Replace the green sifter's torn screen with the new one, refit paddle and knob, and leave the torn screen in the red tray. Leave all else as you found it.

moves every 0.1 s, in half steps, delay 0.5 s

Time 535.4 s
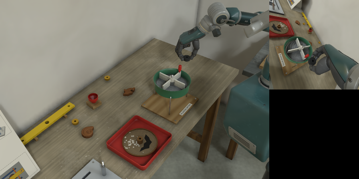C540 R545677514500600500400500498022t515527624i524565625m506563625r490543556l478542551e647650532

R497532494
hold
R499504497
R499500497
hold
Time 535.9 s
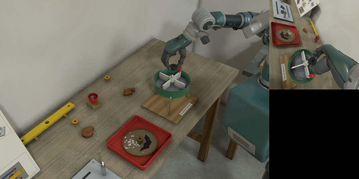C540 R533682501500600500401500486022t515527624i524565625m506563625r490543556l478542551e632650534

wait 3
R500502500
R500506500
R500510500
R499510497
R499510497
R499510497
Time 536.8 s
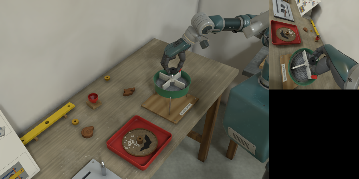C540 R533684501500600500401500486022t515527624i524565625m506563625r490543556l478542551e632652534

R499510497
R499510497
R501510498
R501510498
R499508497
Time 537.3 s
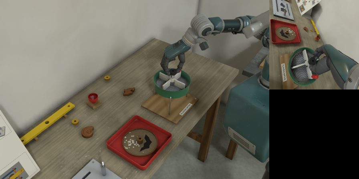C540 R533687502500600500401500486022t515527624i524565625m506563625r490543556l478542551e633653535

R499508497
hold
R499500497500500500500
hold
hold
